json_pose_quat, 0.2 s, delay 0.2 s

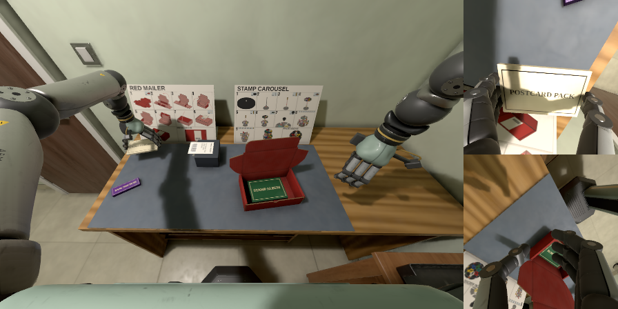R 418 -367 204, -3 14 -99, -85 53 10, 35, tips 0 -27 145, 23 26 147, 0 26 147, -23 26 147. L 670 428 86, 1 -3 -100, -23 97 -3, 126, tips 0 79 143, 23 -72 147, 0 -72 146, -23 -72 146. Base. Head 0 48. Camera 134 0 611, 67 0 -75, 0 -100 0
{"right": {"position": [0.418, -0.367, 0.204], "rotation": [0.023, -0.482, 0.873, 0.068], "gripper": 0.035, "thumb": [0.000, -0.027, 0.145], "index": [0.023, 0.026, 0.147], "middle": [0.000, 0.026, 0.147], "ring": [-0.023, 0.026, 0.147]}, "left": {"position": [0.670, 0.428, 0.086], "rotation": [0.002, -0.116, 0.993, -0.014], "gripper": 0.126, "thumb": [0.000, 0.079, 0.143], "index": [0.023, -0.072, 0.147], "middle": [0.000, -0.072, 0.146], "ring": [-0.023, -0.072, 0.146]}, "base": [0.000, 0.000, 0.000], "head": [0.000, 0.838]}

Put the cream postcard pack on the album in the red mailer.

{"right": {"position": [0.419, -0.367, 0.204], "gripper": 0.036, "thumb": [0.000, -0.028, 0.145], "index": [0.023, 0.026, 0.146], "middle": [0.000, 0.026, 0.146], "ring": [-0.023, 0.026, 0.146]}, "left": {"position": [0.625, 0.361, 0.120], "rotation": [0.001, -0.109, 0.994, -0.013], "gripper": 0.119, "thumb": [0.000, 0.062, 0.149], "index": [0.023, -0.064, 0.149], "middle": [0.000, -0.063, 0.149], "ring": [-0.023, -0.064, 0.149]}}
